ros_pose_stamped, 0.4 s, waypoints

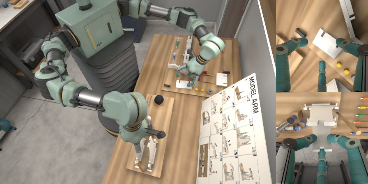R 626 -265 203, -5 -5 -100, -2 -100 5, 27, tips 0 -22 147, 19 11 146, -19 11 147. L 531 186 73, -32 -21 -92, -10 98 -19, 69, tips 0 43 146, 37 -21 146, -37 -21 147. Base. Camera 839 -348 799, -49 33 -81, 69 71 -13
right_pose: {position: {x: 0.6263, y: -0.2647, z: 0.2033}, orientation: {x: 0.999, y: -0.011, z: -0.026, w: 0.024}}
right_gripper: {position: 0.0275}
right_thumb: {thumb_x: 0.0000, thumb_y: -0.0217, thumb_z: 0.1466}
right_index: {index_x: 0.0187, index_y: 0.0109, index_z: 0.1464}
right_middle: {middle_x: -0.0191, middle_y: 0.0107, middle_z: 0.1467}
left_pose: {position: {x: 0.5306, y: 0.1859, z: 0.0733}, orientation: {x: 0.031, y: -0.980, z: 0.101, w: 0.169}}
left_gripper: {position: 0.0694}
left_thumb: {thumb_x: 0.0000, thumb_y: 0.0427, thumb_z: 0.1463}
left_index: {index_x: 0.0371, index_y: -0.0214, index_z: 0.1464}
left_middle: {middle_x: -0.0371, middle_y: -0.0211, middle_z: 0.1468}
base: {forward: 0.0000, left: 0.0000, turn_left: 0.000}

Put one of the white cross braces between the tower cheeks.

right_pose: {position: {x: 0.6267, y: -0.2640, z: 0.2527}, orientation: {x: 0.999, y: -0.011, z: -0.026, w: 0.024}}
right_gripper: {position: 0.0278}
right_index: {index_x: 0.0189, index_y: 0.0112, index_z: 0.1465}
right_middle: {middle_x: -0.0197, middle_y: 0.0111, middle_z: 0.1464}
left_pose: {position: {x: 0.5304, y: 0.1860, z: 0.0735}, orientation: {x: 0.031, y: -0.980, z: 0.102, w: 0.169}}
left_gripper: {position: 0.0697}
left_thumb: {thumb_x: 0.0000, thumb_y: 0.0429, thumb_z: 0.1463}
left_index: {index_x: 0.0375, index_y: -0.0215, index_z: 0.1464}
left_middle: {middle_x: -0.0367, middle_y: -0.0217, middle_z: 0.1461}
